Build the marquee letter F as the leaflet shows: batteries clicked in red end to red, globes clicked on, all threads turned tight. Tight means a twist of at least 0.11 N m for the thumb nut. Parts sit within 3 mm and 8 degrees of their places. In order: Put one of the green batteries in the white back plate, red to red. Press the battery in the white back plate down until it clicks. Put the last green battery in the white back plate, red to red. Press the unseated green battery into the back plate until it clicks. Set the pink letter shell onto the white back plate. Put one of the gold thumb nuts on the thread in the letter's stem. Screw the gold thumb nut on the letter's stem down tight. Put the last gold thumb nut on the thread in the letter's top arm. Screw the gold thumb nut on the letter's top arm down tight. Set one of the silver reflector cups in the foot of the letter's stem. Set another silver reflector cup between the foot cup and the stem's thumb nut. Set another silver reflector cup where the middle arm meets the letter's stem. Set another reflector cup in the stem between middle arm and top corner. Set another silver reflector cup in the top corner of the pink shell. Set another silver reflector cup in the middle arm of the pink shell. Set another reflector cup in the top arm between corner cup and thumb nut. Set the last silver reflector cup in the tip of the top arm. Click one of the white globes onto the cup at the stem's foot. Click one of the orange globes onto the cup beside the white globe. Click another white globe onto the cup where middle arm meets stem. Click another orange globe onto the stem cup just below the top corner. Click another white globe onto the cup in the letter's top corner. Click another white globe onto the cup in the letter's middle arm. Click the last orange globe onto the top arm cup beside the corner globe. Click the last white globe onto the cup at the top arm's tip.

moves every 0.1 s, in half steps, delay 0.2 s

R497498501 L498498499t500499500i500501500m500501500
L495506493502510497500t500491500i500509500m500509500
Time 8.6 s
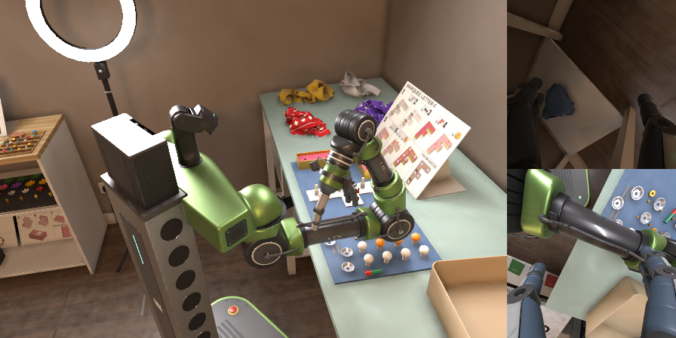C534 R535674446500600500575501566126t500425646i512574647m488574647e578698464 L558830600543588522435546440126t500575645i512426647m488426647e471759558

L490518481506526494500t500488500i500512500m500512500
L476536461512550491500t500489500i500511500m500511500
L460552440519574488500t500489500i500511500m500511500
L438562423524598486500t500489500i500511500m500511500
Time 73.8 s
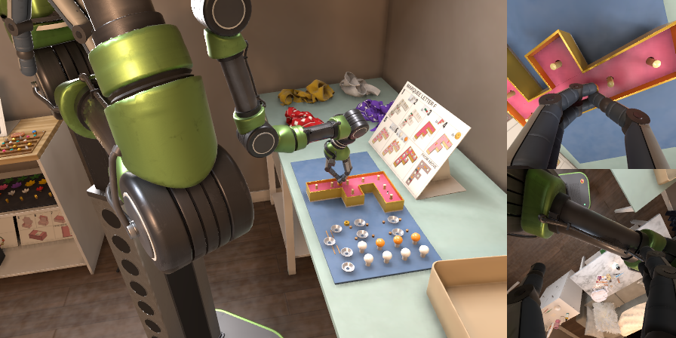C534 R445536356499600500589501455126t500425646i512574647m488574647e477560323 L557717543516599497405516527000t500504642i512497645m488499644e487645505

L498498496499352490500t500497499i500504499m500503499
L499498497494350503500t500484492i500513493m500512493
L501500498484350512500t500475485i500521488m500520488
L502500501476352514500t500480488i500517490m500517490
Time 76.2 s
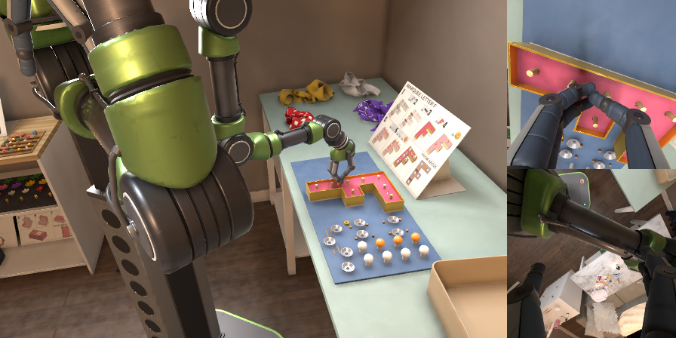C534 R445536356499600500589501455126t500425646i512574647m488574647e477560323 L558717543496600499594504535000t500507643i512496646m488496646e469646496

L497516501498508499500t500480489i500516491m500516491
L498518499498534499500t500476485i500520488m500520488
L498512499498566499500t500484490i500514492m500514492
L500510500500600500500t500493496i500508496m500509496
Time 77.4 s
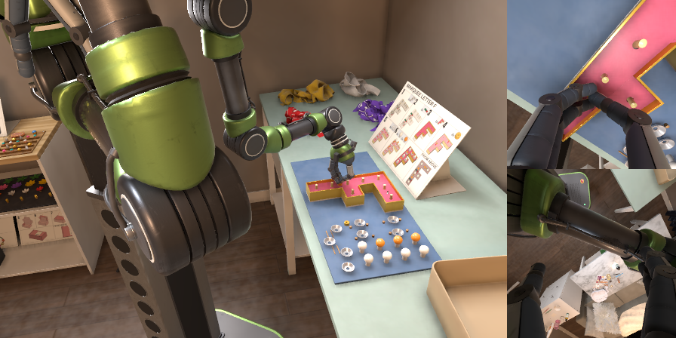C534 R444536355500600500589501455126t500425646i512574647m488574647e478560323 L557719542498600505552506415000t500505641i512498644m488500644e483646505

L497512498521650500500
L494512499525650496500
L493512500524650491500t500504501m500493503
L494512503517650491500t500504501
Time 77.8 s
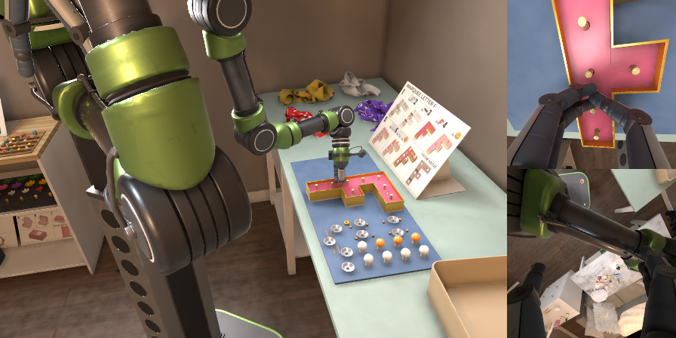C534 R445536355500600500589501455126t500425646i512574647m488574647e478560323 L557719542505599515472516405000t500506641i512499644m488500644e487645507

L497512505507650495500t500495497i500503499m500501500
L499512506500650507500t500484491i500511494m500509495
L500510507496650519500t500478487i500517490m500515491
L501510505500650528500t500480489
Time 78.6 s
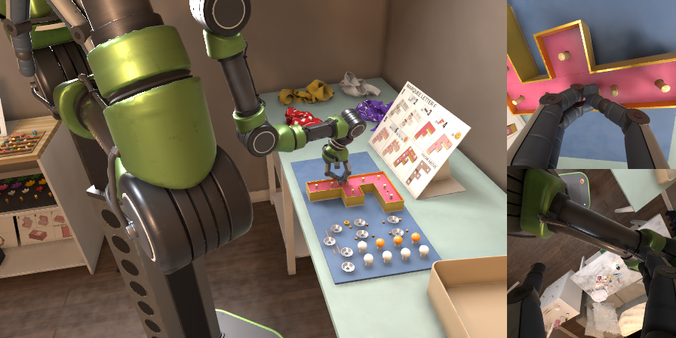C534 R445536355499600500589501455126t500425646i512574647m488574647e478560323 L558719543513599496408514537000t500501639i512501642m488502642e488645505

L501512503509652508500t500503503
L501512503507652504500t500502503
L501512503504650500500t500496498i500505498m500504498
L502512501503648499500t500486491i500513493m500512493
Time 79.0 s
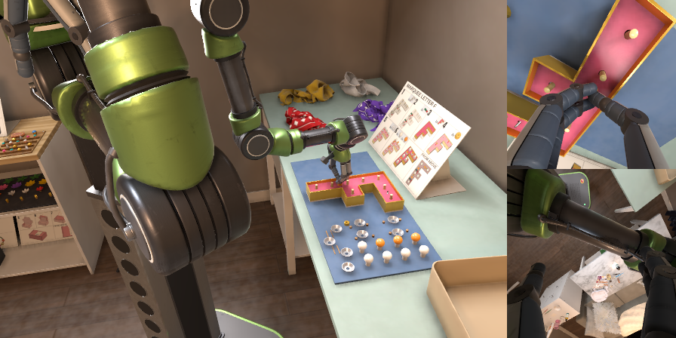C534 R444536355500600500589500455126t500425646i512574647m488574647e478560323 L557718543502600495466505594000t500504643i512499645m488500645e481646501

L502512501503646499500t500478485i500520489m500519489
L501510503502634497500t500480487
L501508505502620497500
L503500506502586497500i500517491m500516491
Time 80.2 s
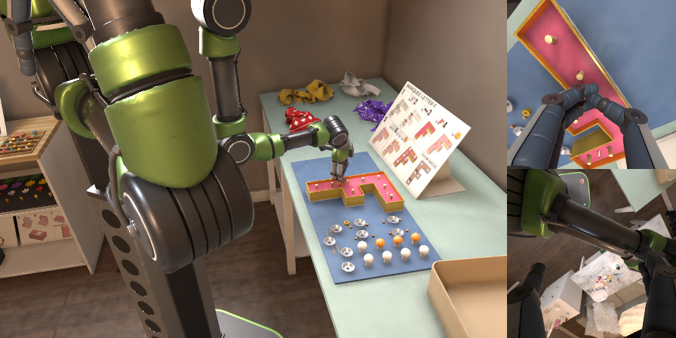C534 R445536356499600500589501455126t500425646i512574647m488574647e477560323 L557717543498600496542504591000t500501641i512500645m488501644e472646498

L501500503499350502500i500497501m500496501
L498500503496350500500t500505501
L497498501493350496500
L493498500490352490500i500497501
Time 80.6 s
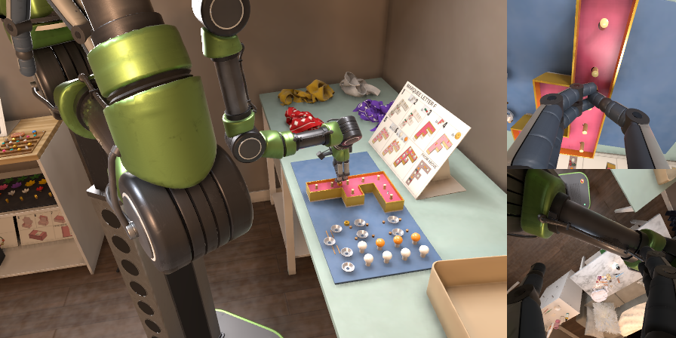C534 R445536356499600500589501455126t500425646i512574647m488574647e477560323 L557717543503600496462505592000t500504642i512498646m488499645e483646502

L493498500488352481500
L492500498489352475500
L495500497493352473500t500494498i500505498m500505498
L496500495499352478500t500483491i500515492m500514493
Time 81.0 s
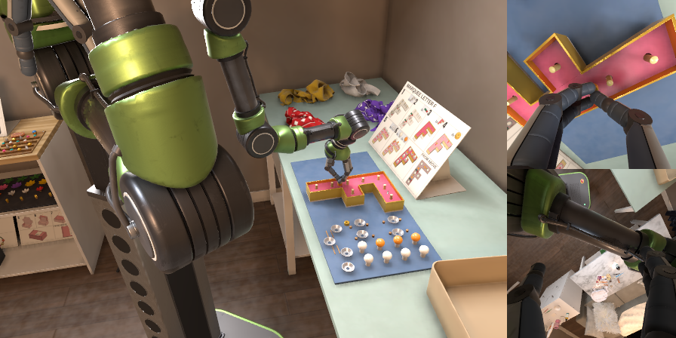C534 R445536356499600500589501455126t500425646i512574647m488574647e477560323 L557717543514599497407514534000t500508643i512496646m488496646e487645505

L498500496500352488500t500476484i500521487m500520488
L498500496496352500500t500482489i500516491m500516491
L501500498488350509500t500491495i500509495m500509495
L502498501479352513500t500497499i500504498m500503498
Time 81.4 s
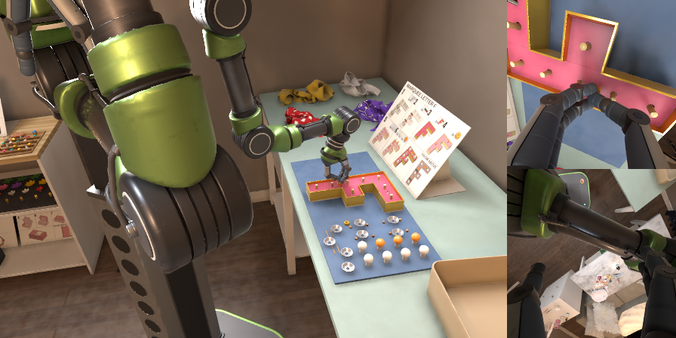C534 R445536356499600500589501455126t500425646i512574647m488574647e477560323 L557717542522597513415526455000t500501639i512501644m488501644e484646504

L501500503472352512500t500503502i500499501m500499501
L501498503473352507500t500507503i500496502m500496502
L501498503476352502500t500507503m500496502
L499498502483352497500i500497501
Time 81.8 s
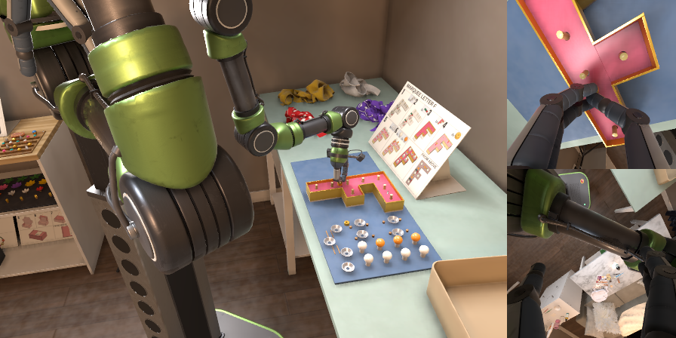C534 R445536356499600500589501455126t500425646i512574647m488574647e477560323 L557717543504599514476514404000t500503641i512499645m488499645e487645507

L497498501489352496500
L498498499493350496500t500500501i500501500m500501500
L500500500498350496500t500488494i500510495m500510495
L499500502499350497500t500477487i500518490m500519490
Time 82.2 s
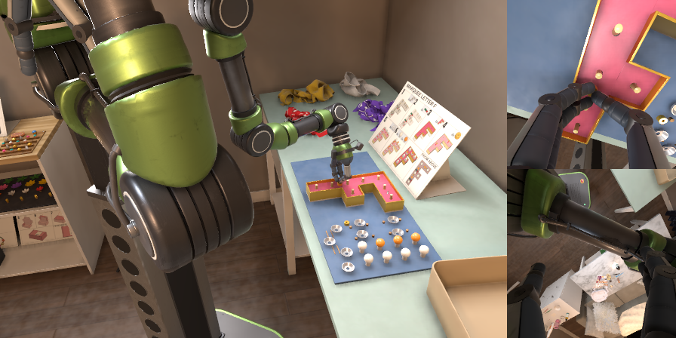C534 R445536356499600500589501455126t500425646i512574647m488574647e477560323 L558717543496600504555505417000t500509643i512496646m488495646e480646504

L499500502502352497500t500477486i500519489m500519489
L499498502502362497500t500485492i500513493m500513493
L501498503504378498500t500494497i500507497m500507497
L502498504505412496500t500499500i500502499m500502499
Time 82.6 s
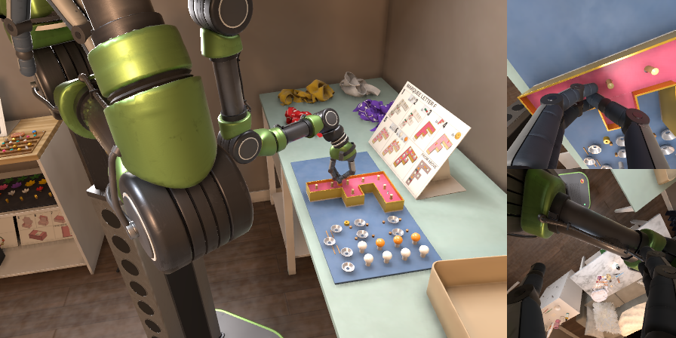C534 R445536356499600500589501455126t500425646i512574647m488574647e478560323 L557717543495600499599505486000t500501640i512500644m488501644e472646497

L502498504504450498500t500505502i500497501m500497501
L501500503502478497500t500506503i500496502m500496502
L499500502
hold
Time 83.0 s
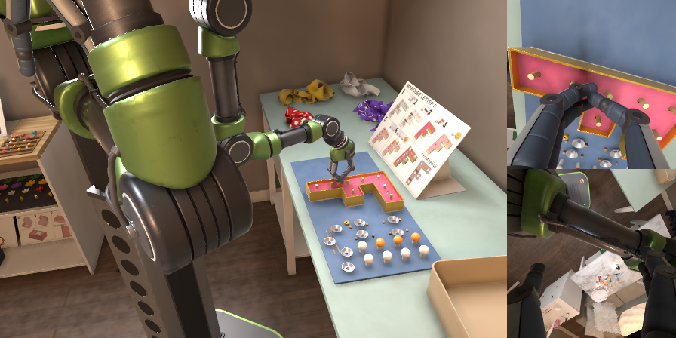C534 R445536356499600500589501455126t500425646i512574647m488574647e478560323 L558717543497600498595504532000t500504641i512498645m488498645e469646496

Lm500499500
L497502501t500493497i500506497m500506497
L497512501501500503500t500482490i500515492m500515492
L497520501501510503500t500476484i500521488m500520488
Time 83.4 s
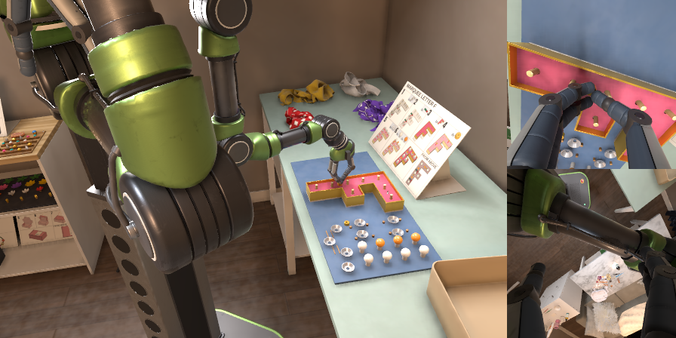C534 R445536356499600500589501455126t500425646i512574647m488574647e477560323 L558717543498600499594503534000t500507643i512497646m488497646e469646496

L498518499501538503500t500482488i500516491m500516491
L498512499499572502500t500490494i500509495m500509495
L498510499499604502500t500497499i500503499m500503499
L498510499498626499500t500503502i500498502m500498502
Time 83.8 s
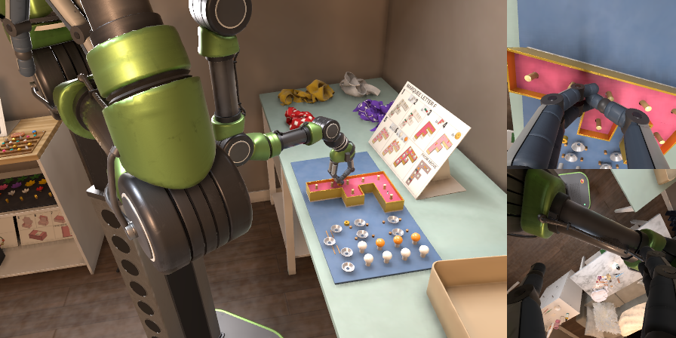C534 R444536355500600500589501455126t500425646i512574647m488574647e478560323 L558719543496600500598504519000t500501640i512501643m488501644e470646496

L498510499498640499500t500507503i500494503m500494503
L497510498498648499500
L497510498499650502500t500505502
L496510500501652503500
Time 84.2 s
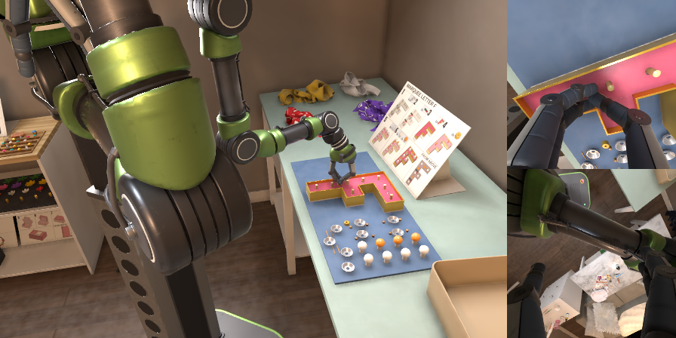C534 R445536355500600500589501455126t500425646i512574647m488574647e478560323 L558719542496600504586505449000t500505641i512500644m488500644e476646500

L496510500504652505500i500495503m500494503
L496510500509652505500t500505502i500494503
L496510500516650504500t500493497i500504499m500503499
L496510500521650500500t500483490i500512494m500511494
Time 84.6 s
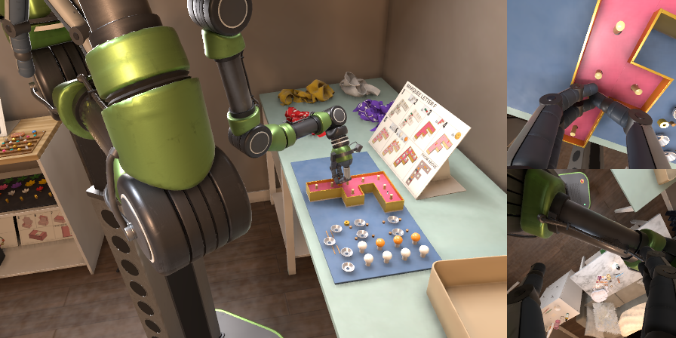C534 R444536355500600500589501455126t500425646i512574647m488574647e477560323 L557719542500600509519509402000t500506641i512500644m488501644e485645506

L494510499525650493500t500479487i500516491m500515491
L493510500522650490500
L493510500514650492500t500482489
L495508501506650497500t500482490
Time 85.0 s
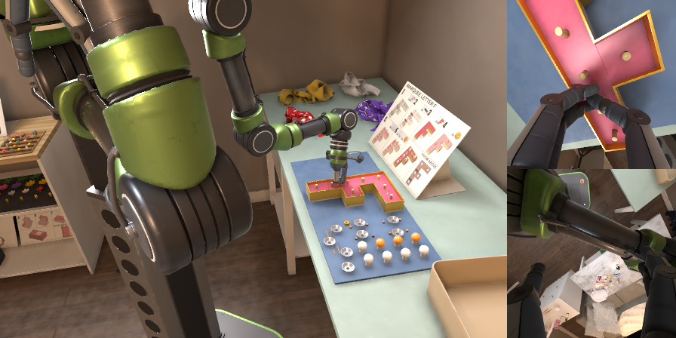C534 R445536356499600500589501455126t500425646i512574647m488574647e478560323 L557719543515597517442523422000t500502639i512502642m488503642e485645505

L496508502500650509500m500514492
L500508504497650521500t500482490i500515492
L500508504501650531500t500485492i500513494m500512494
L501508503505650531500t500490495i500508497m500507497
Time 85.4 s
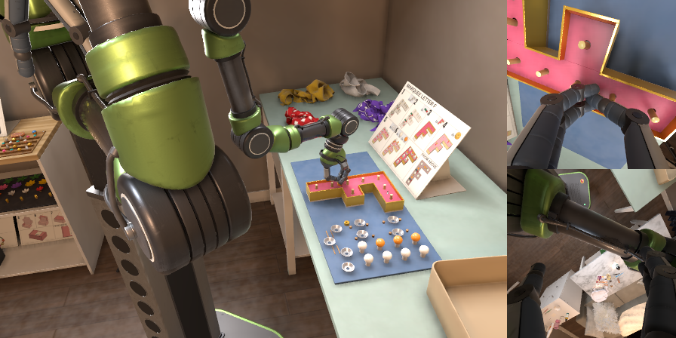C534 R444536356500600500589501455126t500425646i512574647m488574647e478560323 L557719543523597503403523491000t500501640i512502642m488503643e486645505

L501508503510650527500t500496498i500503499m500502499
L500508500512650519500t500502501i500498502m500497502
L500508500512650511500t500506503i500494504m500493503
L500508500508650507500t500506502
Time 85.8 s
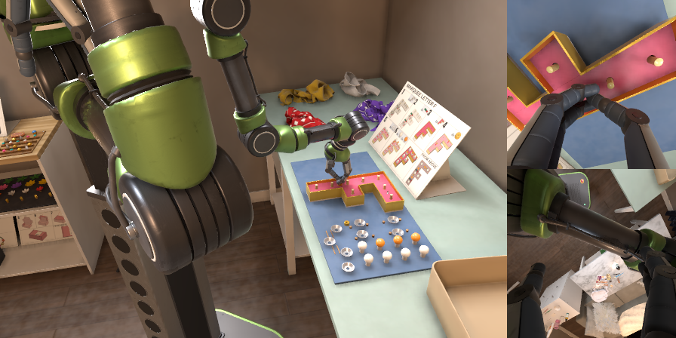C534 R445536355499600500589501455126t500425646i512574647m488574647e478560323 L557719543507600494426509567000t500503641i512501643m488502643e488645504

L500508500505652503500t500505502i500494503
L498510499503650502500t500498500i500499501m500499501
L498510499503648499500t500488494i500507496m500507496
L498508499501644498500t500479487i500515491m500515491
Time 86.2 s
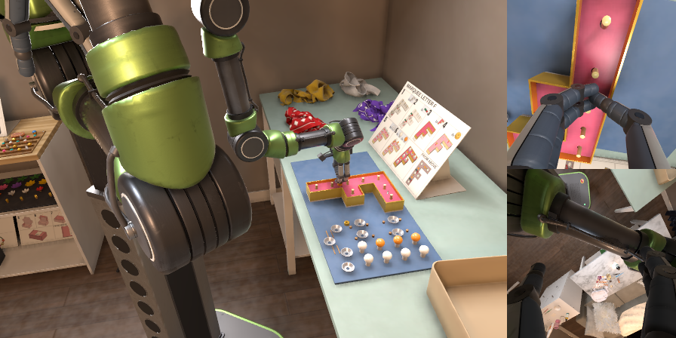C534 R445536356500600500589501455126t500425646i512574647m488574647e478560323 L557719543499600495500505600000t500505641i512501643m488502644e478646500

L499508502501632498500
L501504503502614497500t500481489i500515492
L500494504502578497500m500514492
L500482504502538497500
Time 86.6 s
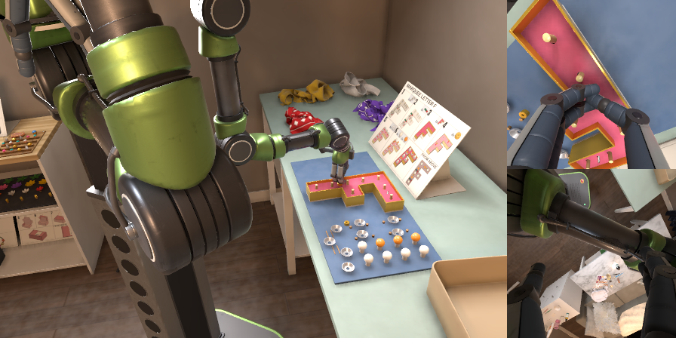C534 R445536355499600500589501455126t500425646i512574647m488574647e478560323 L557719542496600497568505573000t500501639i512502642m488503643e470646497

L500482504501486498500t500487493i500511495m500511495
L497486501498440499500t500493496i500507497m500506497
L497494501498400499500t500499499i500502499m500501499
L496496502500374500500t500504502i500497501m500497501
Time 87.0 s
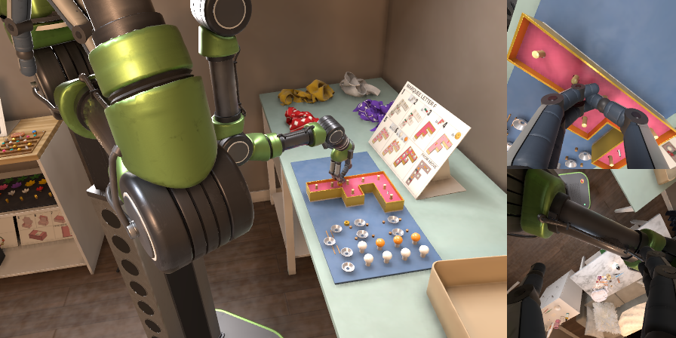C534 R445536356499600500589501455126t500425646i512574647m488574647e478560323 L557717543497600497572504570000t500501640i512501644m488502644e469646497

L498498503502358501500t500507503i500495502m500495502
L500498504502352501500i500496502
L500498504500350500500t500506502m500496502
L498498503498350499500
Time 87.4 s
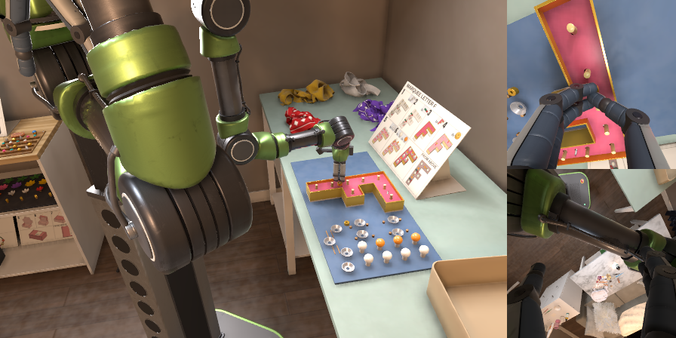C534 R445536356500600500589501455126t500425646i512574647m488574647e477560323 L557717543500600495506505600000t500503641i512498645m488499645e476646500

L496498502495350497500
L495500501491350495500
L493500500488352489500t500497499i500503499m500503499
L494500499488352481500t500485493i500512494m500512494
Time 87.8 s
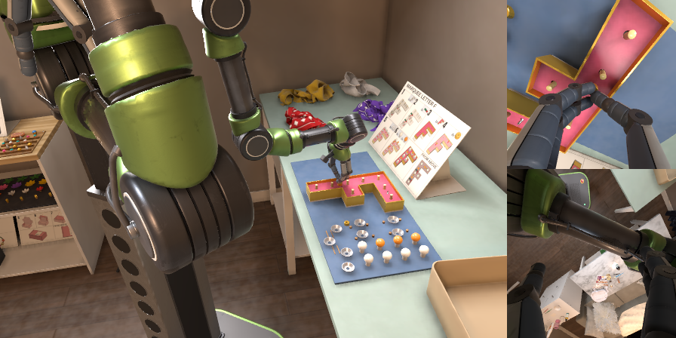C534 R445536356499600500589501455126t500425646i512574647m488574647e477560323 L557717543507600495430508571000t500508643i512496646m488496647e486646503

L494500499492352474500t500476485i500520488m500520488
L495500497496352475500t500480488i500517490m500517490
L495500497499352481500t500489494i500511494m500511494
L498498496499352490500t500496499i500505498m500505498
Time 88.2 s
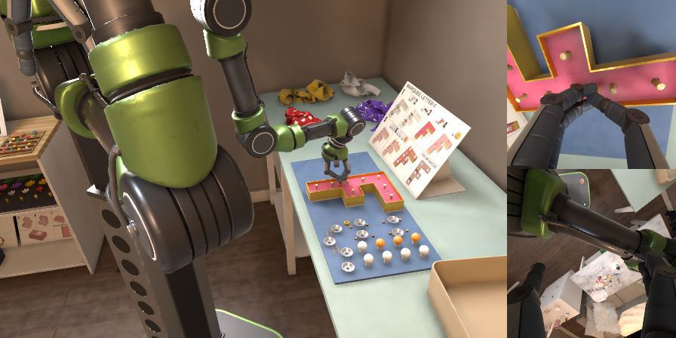C534 R445536356499600500589501455126t500425646i512574647m488574647e477560323 L557717543522598502402522497000t500501639i512501644m488501644e485645505

L499498497494352503500t500502501i500500501m500500501
L501498498484352512500t500507503i500496502m500496502
L502500501476352514500i500496501m500496501
L501500503472350512500
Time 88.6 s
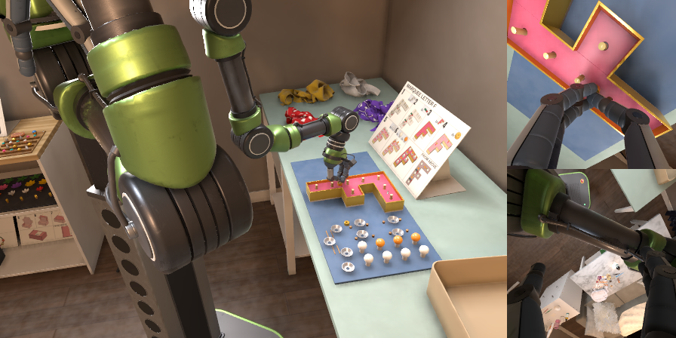C534 R445536356499600500589501455126t500425646i512574647m488574647e477560323 L557717542515597517437523426000t500504641i512499646m488499646e485646505

L501498503474352506500
L499498502478352499500t500497499i500503499m500503499
L498498499484352496500t500485493i500513494m500513494
L500498500491350495500t500476485i500520488m500520488
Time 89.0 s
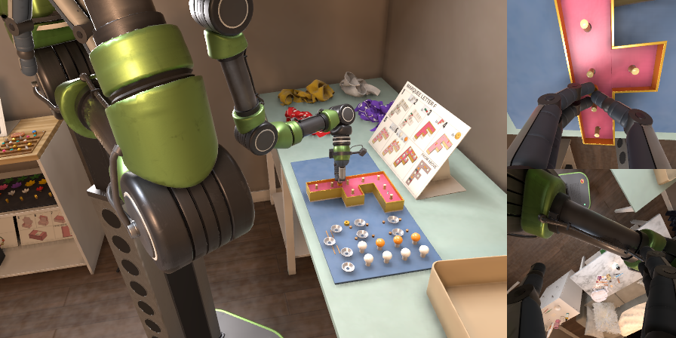C534 R445536356499600500589501455126t500425646i512574647m488574647e477560323 L557717543499600509513509401000t500508643i512496646m488496646e485645507

L500498500495350497500t500480488i500517490m500517490
L499500502498352496500t500488493i500511494m500511494
L499500502499354497500t500496498i500505498m500505498
L499500502502358497500t500502501i500500501m500500501
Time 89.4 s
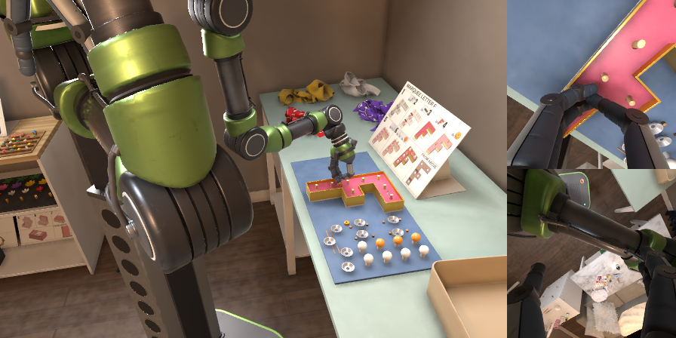C534 R445536356499600500589501455126t500425646i512574647m488574647e478560323 L557717543495600502582505444000t500501640i512500644m488500644e477646501

L499498502504368498500t500507503i500496502m500496502
L501498503504384498500
L501498503504420498500t500505502i500497501m500497501
L501498503502456497500
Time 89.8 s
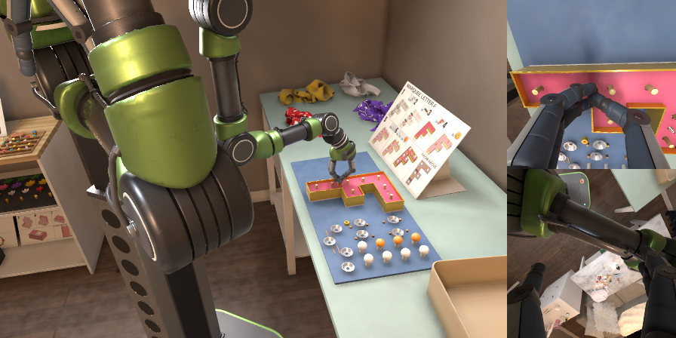C534 R445536356499600500589501455126t500425646i512574647m488574647e478560323 L557717543495600499599505516000t500505642i512498646m488498646e470646496

hold
Lt500491497i500507497m500507497
L499500502t500481490i500516492m500516492
Lt500476485i500520488m500520488
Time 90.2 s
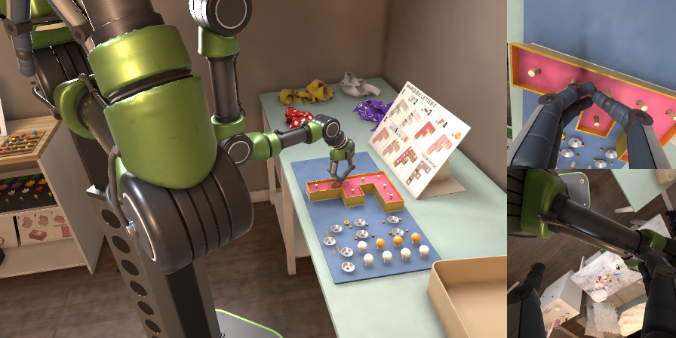C534 R445536356499600500589501455126t500425646i512574647m488574647e478560323 L558717543497600498594504534000t500507643i512497646m488497646e469646496

L499506502t500484490i500514492m500514492
L499518502t500492496i500508496m500508496
L499524502502514501500t500499500i500502499m500502499
L500518500502544501500t500505502i500497501m500497501
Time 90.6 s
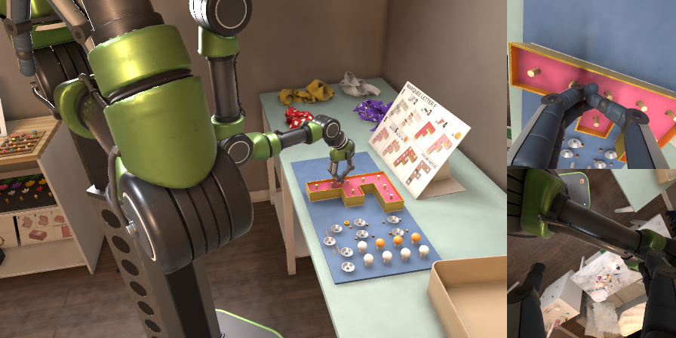C534 R445536356499600500589501455126t500425646i512574647m488574647e477560323 L558718543497600499594504534000t500501640i512500644m488500644e469646496

L497514501500580500500t500507503i500496502m500496502
L496512500499610502500m500495502
L497512501497630501500
L498512499498642499500i500495503
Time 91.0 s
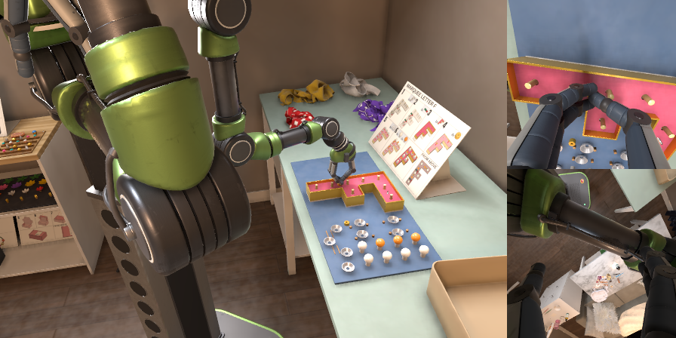C534 R444536355500600500589501455126t500425646i512574647m488574647e478560323 L558719543496600501600504501000t500505641i512500644m488500644e471646497

L498512499498648499500t500504502
L498512499500650500500m500494503
L497512501501652503500
L497512501504652505500t500505502
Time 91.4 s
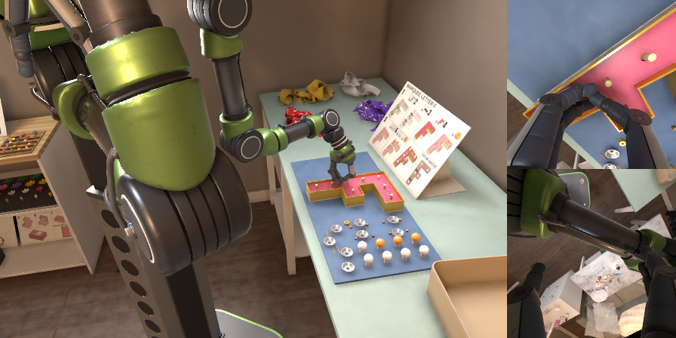C534 R444536355500600500589501455126t500425646i512574647m488574647e478560323 L558719542497600505570505429000t500505642i512499644m488500644e479646502

L497512501510650506500t500505501i500495503
L496512500517650503500m500493503
L496512500523650500500t500496498i500501500m500499500
L496512500525650493500t500485492i500510495m500508495
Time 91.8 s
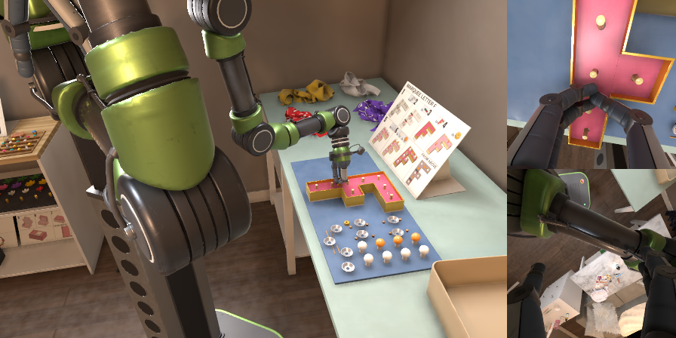C534 R445536355500600500589501455126t500425646i512574647m488574647e478560323 L557719542502599512495512401000t500507641i512500644m488501644e486645507

L495512501522650490500t500478487i500516491m500514491
L495512501512650491500m500514492
L495510504504650500500t500481490
L498510503498650512500
